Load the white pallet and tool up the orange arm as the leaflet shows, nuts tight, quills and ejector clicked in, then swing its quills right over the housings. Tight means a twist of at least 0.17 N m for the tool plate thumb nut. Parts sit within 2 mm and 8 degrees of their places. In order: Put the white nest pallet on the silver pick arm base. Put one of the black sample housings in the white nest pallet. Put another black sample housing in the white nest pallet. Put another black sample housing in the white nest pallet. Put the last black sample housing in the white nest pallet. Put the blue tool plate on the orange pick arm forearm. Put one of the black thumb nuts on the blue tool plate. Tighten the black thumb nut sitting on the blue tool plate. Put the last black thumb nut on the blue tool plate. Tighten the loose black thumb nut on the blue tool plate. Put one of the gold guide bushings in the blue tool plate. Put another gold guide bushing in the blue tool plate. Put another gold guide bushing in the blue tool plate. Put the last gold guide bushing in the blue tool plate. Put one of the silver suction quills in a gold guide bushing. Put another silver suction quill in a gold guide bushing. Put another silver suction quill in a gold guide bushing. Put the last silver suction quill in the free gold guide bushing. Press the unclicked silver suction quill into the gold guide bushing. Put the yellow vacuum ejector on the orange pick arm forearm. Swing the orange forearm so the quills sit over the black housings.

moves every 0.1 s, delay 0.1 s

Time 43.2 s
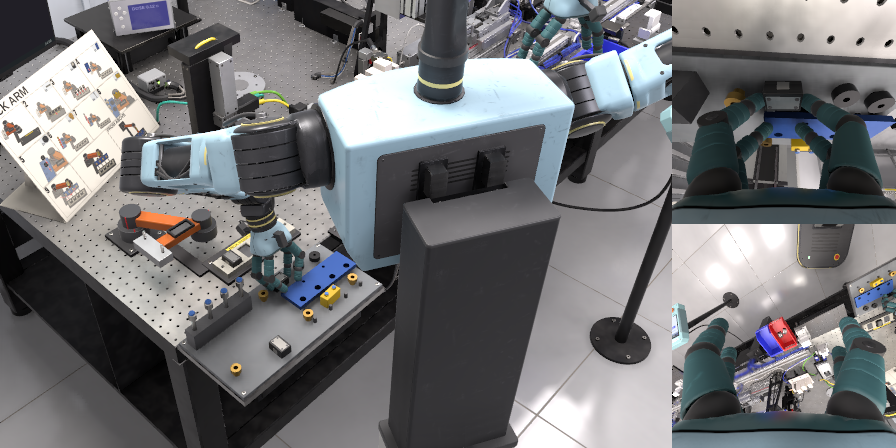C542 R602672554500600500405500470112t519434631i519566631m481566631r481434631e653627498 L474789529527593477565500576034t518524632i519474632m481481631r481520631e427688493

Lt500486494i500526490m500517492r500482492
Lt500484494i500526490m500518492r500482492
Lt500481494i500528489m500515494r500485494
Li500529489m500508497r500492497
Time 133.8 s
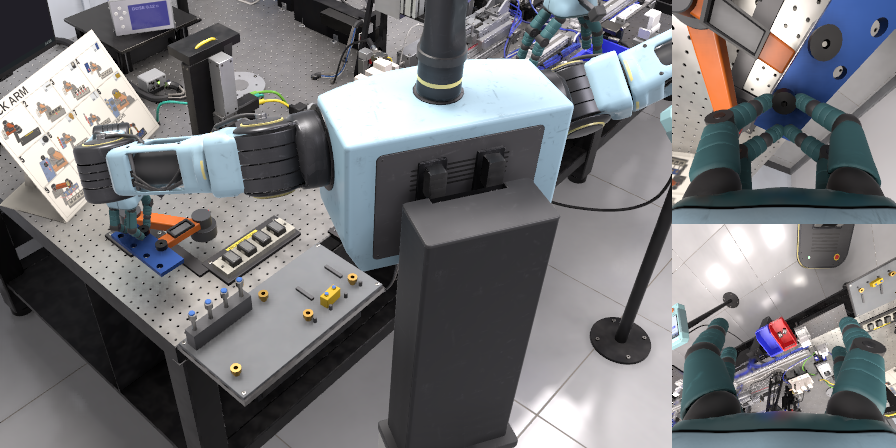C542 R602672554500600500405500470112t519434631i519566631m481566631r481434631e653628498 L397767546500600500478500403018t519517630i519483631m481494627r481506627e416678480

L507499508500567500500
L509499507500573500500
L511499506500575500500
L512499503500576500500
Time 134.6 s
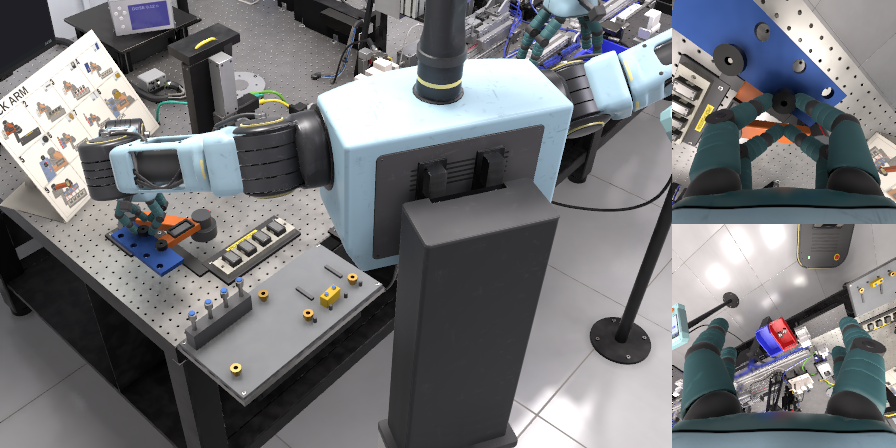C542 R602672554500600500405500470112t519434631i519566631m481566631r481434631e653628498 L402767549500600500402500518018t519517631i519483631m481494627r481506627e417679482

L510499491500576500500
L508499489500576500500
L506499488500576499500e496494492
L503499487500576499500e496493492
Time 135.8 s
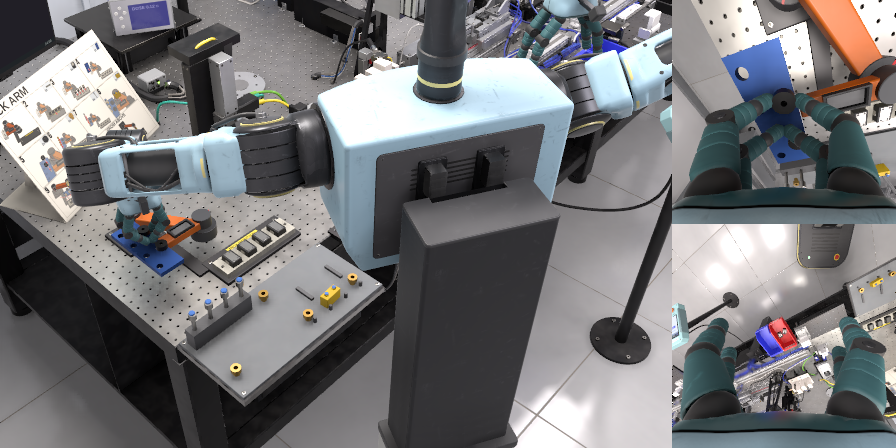C542 R602672554500600500405500470112t519434631i519566631m481566631r481434631e653628498 L403767540500600500592500539018t519517631i519483631m481494627r481506627e414675474

L488499501500576500500
L489499503500576500500
L491499505500571500500
L493500505500562500500
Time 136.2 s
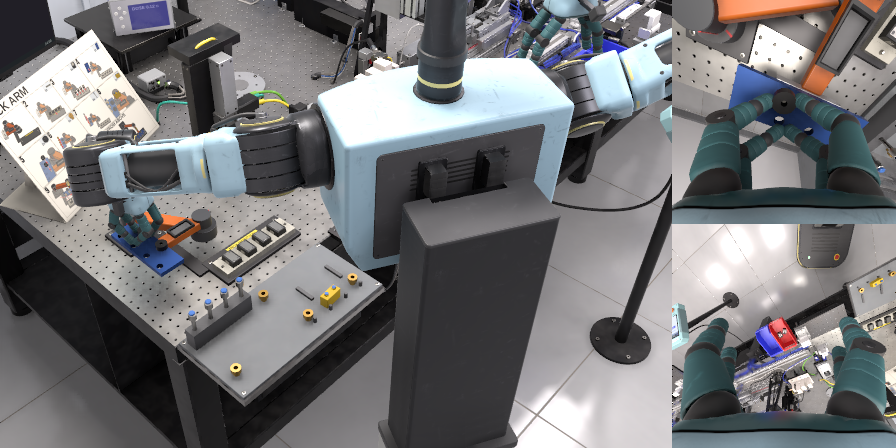C542 R602672554500600500405500470112t519434631i519566631m481566631r481434631e653628498 L399767540500600500590500457018t519517631i519483631m481494627r481506627e414676474

L495499504500546500500
L497499502500528500500e501498506
L499499501
hold
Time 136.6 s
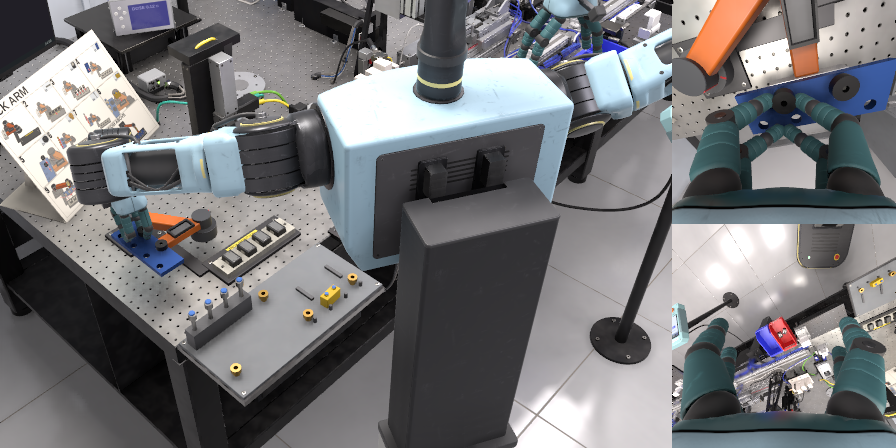C542 R602672554500600500405500470112t519434631i519566631m481566631r481434631e653628498 L397767542500600500552500414018t519517631i519483631m481494627r481506627e415676477

hold
hold
Lt499492497i501513495m500503499r500497499
Lt500497499i500505498m500501499r500499499
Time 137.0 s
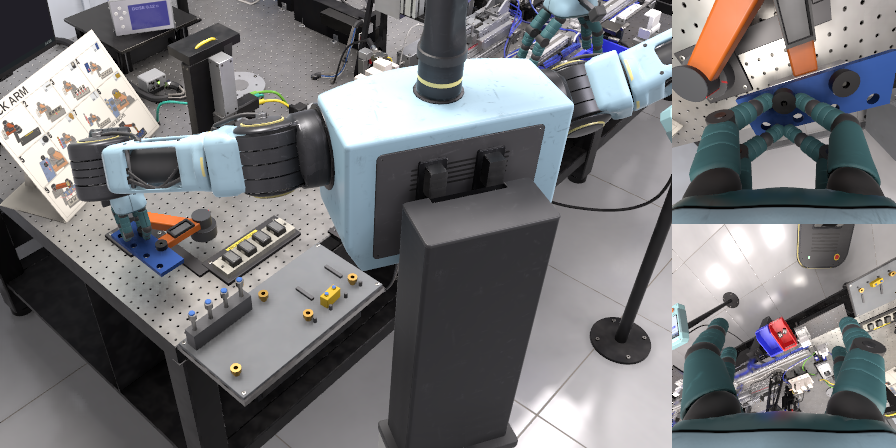C542 R602672554500600500405500470112t519434631i519566631m481566631r481434631e653628498 L397767542500600500548500412018t519517631i519483631m481494627r481506627e415676477

Lt500501500i500499500m500499500r500501500
Lt500503500i500497500m500497500r500503500
Lt500505500i500495500m500495500r500505500
Lt500506500i500494500m500490502r500511502
Lt500503500i500497500m500489503r500511503
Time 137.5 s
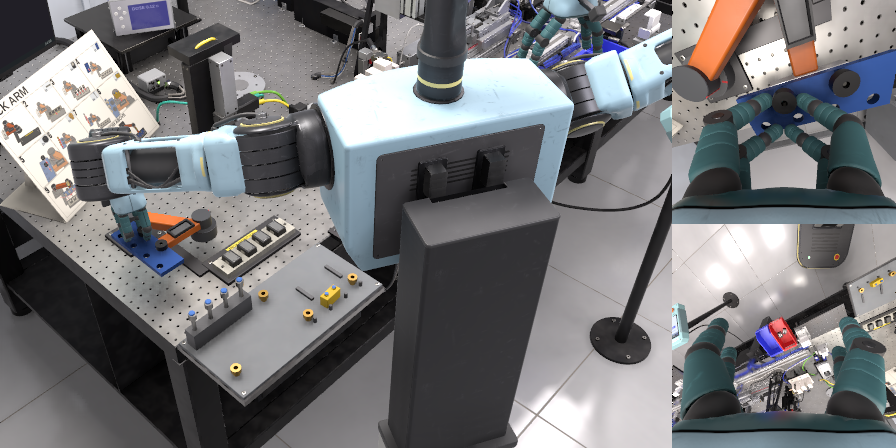C542 R602672554500600500405500470112t519434631i519566631m481566631r481434631e653628498 L397767542500600500548500412023t519520631i519481631m481492627r481508627e415676477

Lm500490503r500510503
L501500499500497500500m500493502
L504500499500486500500r500504501
L507499499500471500500
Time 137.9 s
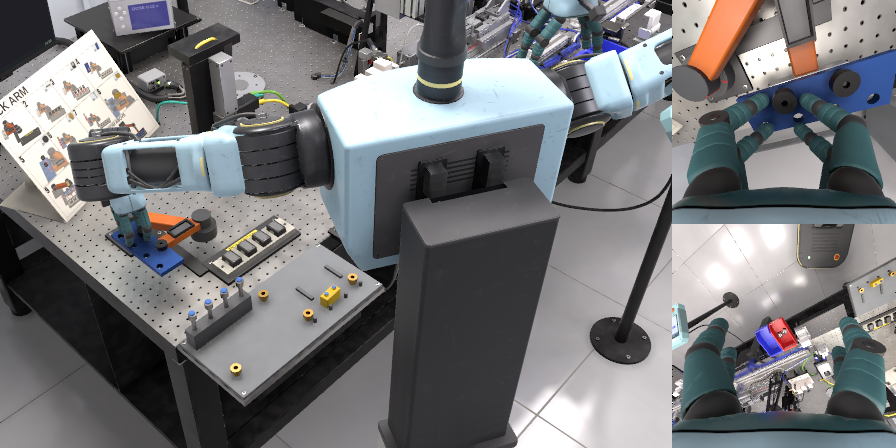C542 R602672554500600500405500470112t519434631i519566631m481566631r481434631e653628498 L397767542500600500548500413031t519524631i519477631m481481630r481520630e415676477

L510499500500453500500
L510499501500438500500
L509500501500430500500
L507500500500426500500
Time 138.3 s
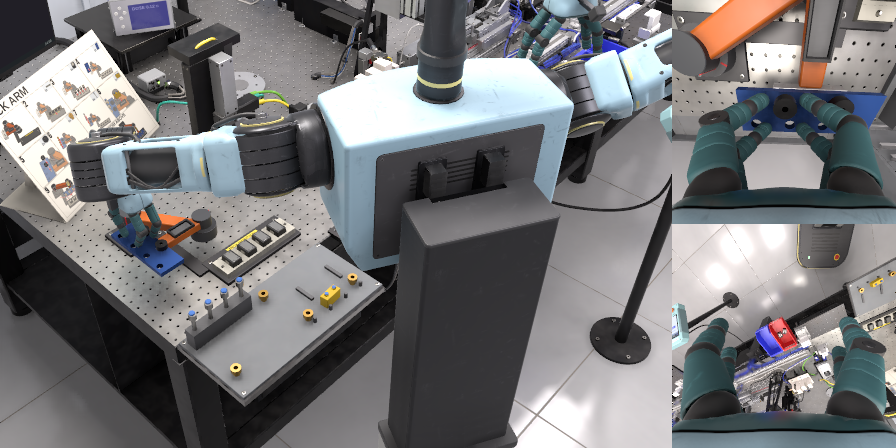C542 R602672554500600500405500470112t519434631i519566631m481566631r481434631e653628498 L400767543500600500581500442031t519524631i519477631m481478631r481522631e415676477

L506500499500425500500m500499501
L505499499500425501500
L505499500500425501500
L504499501500424501500e500498504
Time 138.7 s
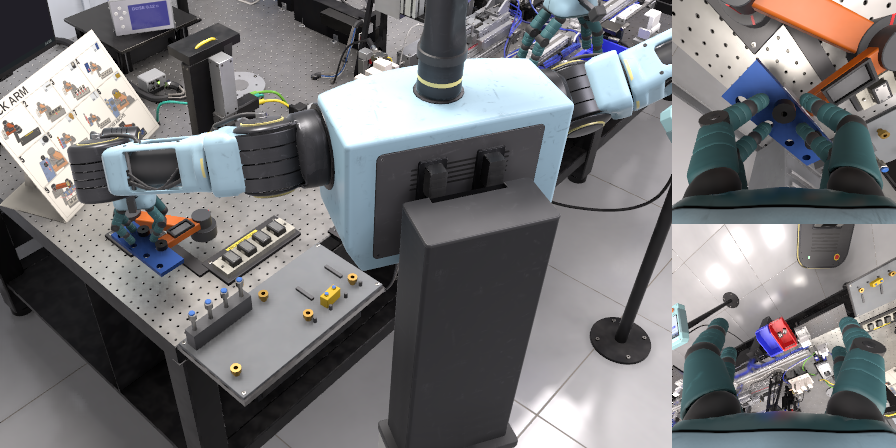C542 R602672554500600500405500470112t519434631i519566631m481566631r481434631e653628498 L401767543500600500599500510031t519524631i519477631m481477631r481522631e415677477

L504499502500424500500e501499504
L503499503501424500500
L502499503500425500500
L501500503500425500500
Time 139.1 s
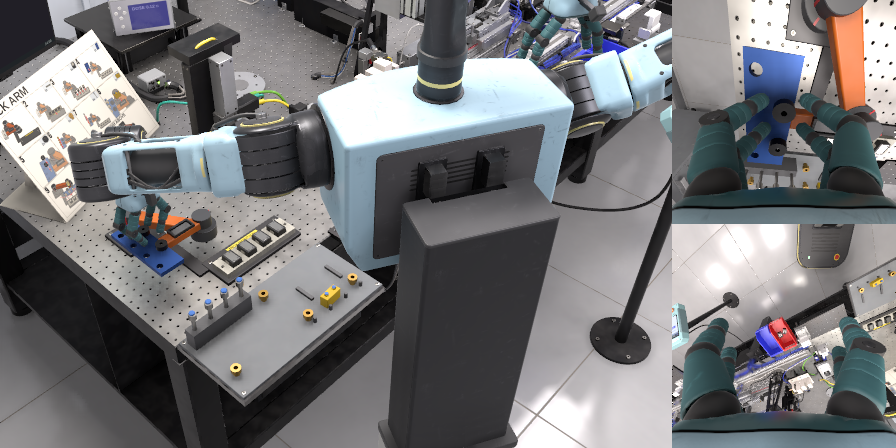C542 R602672554500600500405500470112t519434631i519566631m481566631r481434631e653628498 L403767544500600500549500587031t519524631i519477631m481477632r481522631e415676477

L500500503500425500500
L500499503500425501500
L499499503500424501500
L498499503500424500500
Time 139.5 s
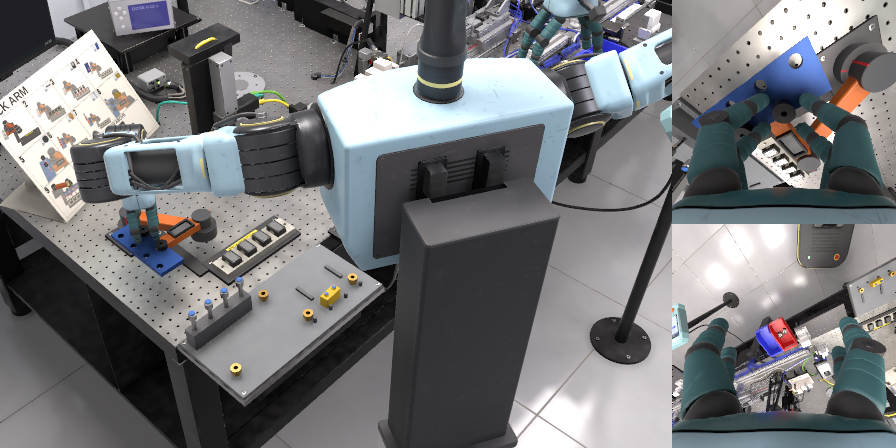C542 R602672554500600500405500470112t519434631i519566631m481566631r481434631e653628498 L403767545500600500468500595031t519524631i519477631m481477632r481522631e415677478

L497500502500424500500
L497500501500425500500
L496499500500425500500e500499505
L496499500500425500500
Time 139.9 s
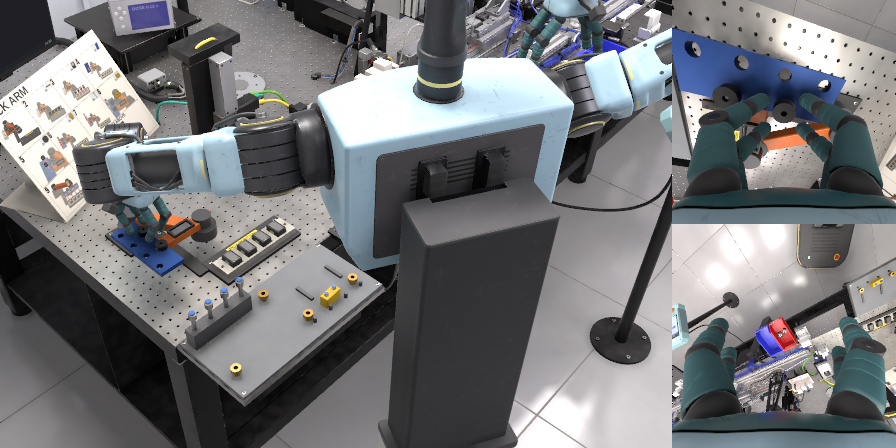C542 R602672554500600500405500470112t519434631i519566631m481566631r481434631e653628498 L402767546500600500412500548031t519524631i519477631m481477632r481522631e416678479

L496499499500425500500
L496499498500425500500
L494499498500424500500
L492499498500426500500
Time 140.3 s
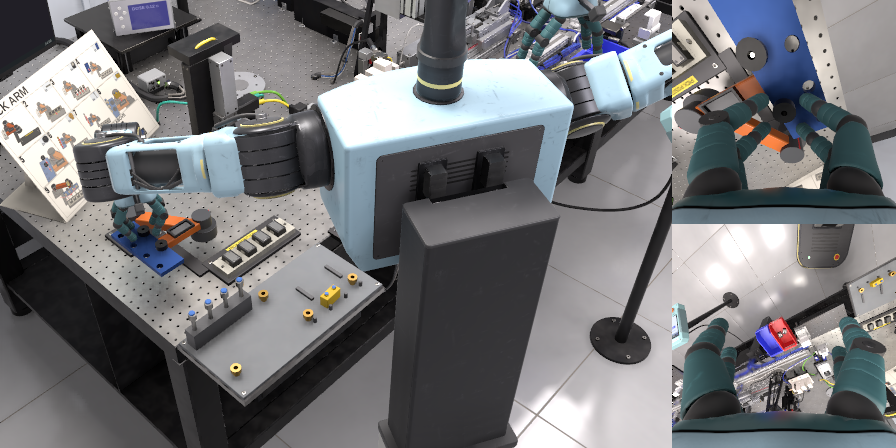C542 R602672554500600500405500470112t519434631i519566631m481566631r481434631e653628498 L401767546500600500410500456031t519524631i519477631m481477632r481522631e416678479

L491499498500434500500
L491500497500446500500t499494500i500507500m500507500r500495501
L493500497500464501500t499488500i500512500m500512500r500489501
Lt500495500i500504499m500504499r500496500
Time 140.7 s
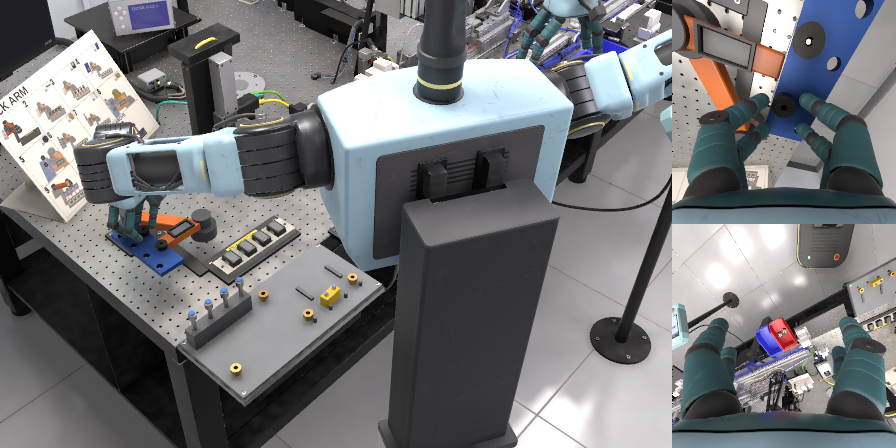C542 R602672554500600500405500470112t519434631i519566631m481566631r481434631e653628498 L398767546501600500458500409030t519523631i519477631m481477632r481522631e416678479

Lt500496498i500507497m500507497r500494497
L500499499500498500500t500493496i500513494m500511495r500490495
Lt500490496i500517493m500514494r500487494
L500499500500502500500
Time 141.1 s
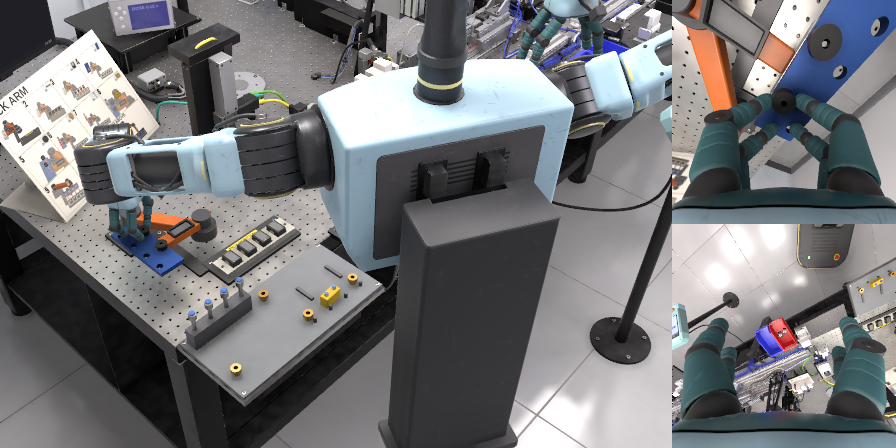C542 R602672554500600500405500470112t519434631i519566631m481566631r481434631e653628498 L397767545500600500481500402019t519518631i519482631m481488629r481513629e416679479

L501499501500514500500t500489497i500517494
L502499503500529500500t500489496m500505498
L504499506500548500500
L506499507500562500500
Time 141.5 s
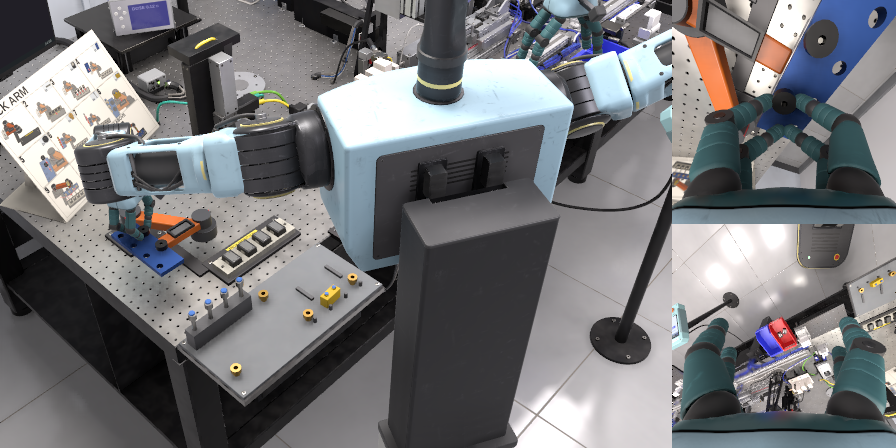C542 R602672554500600500405500470112t519434631i519566631m481566631r481434631e653628498 L397767546500600500469500405018t519517631i519483631m481494627r481507627e416679480

L508499507500570500500
L510499506500574499500
L511499504500575499500
L512499502500575500500
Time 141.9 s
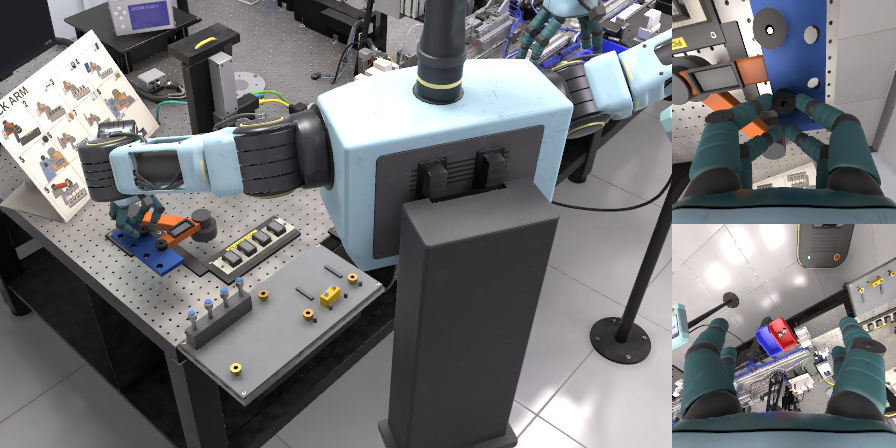C542 R602672554500600500405500470112t519434631i519566631m481566631r481434631e653628498 L399768549500600500414500450018t519517630i519483631m481494627r481507627e417679482

L512499499500575500500e499496500
L512499497500575500500e498495498
L511499494500576500500e497495496
L510499492500576500500
